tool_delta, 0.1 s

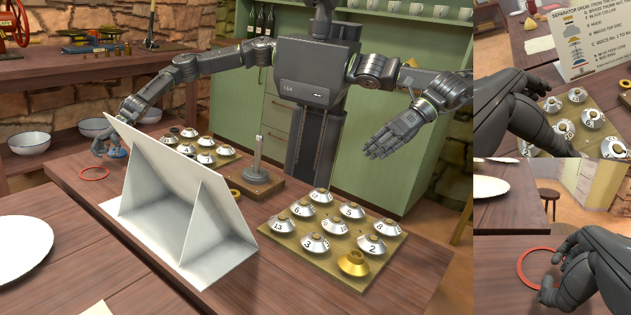R -382 543 1013, 10 85 -52, -95 -7 -29, 9, tips 14 24 90, 15 55 92, 5 37 62, -8 34 55, -18 33 50. L 369 334 795, -37 87 34, 67 0 74, 81, tips 13 10 103, 18 -89 104, 3 -90 105, -11 -90 102, -24 -88 86. Base. Camera 1346, 3 45 89, 100 -8 0

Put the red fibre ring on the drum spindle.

R499498519500500500501t500500500i500500500m500500501r500500501l500501500 L500500500 B500500500
